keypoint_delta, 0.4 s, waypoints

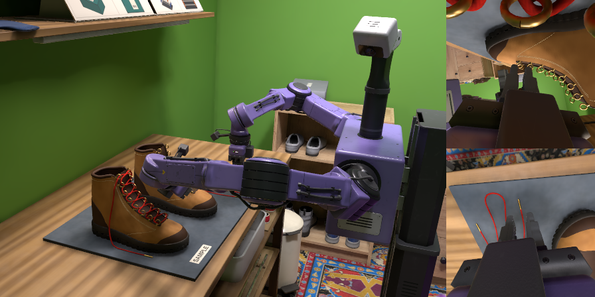R 69 587 1363, 0 100 0, -26 0 -97, 22. L -94 556 1194, 26 58 77, -78 -33 52, 12. Base. Camera 671, 1 34 94, 100 -4 0

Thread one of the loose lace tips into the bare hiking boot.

R487561505499499502500500502 L500500500 B500500500
